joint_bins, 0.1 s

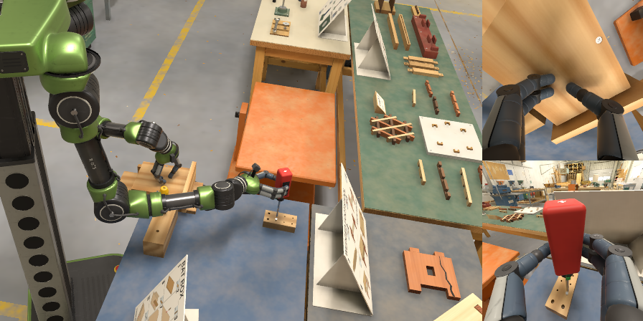R joints 4 3 90 73 -41 19, 705 -200 989, 98 -9 -16, -8 -100 5, 35, tips 0 -23 142, 12 29 147, -12 29 147. L joints -44 -12 117 -35 -87 -118, 354 37 874, 0 -1 -100, 93 36 -1, 16, tips 0 14 141, 12 -19 143, -12 -20 143. Torso joints 677. Base. Camera 104 -1306 2108, 29 72 -64, 95 -30 9

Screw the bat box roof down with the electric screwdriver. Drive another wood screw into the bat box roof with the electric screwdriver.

128 129 127 129 128 127 40 128 128 128 128 128 128 128 128 128 128 128 128 128 128 128 65 128 128 128 128 128 128 128 128 128 128 128 128 128
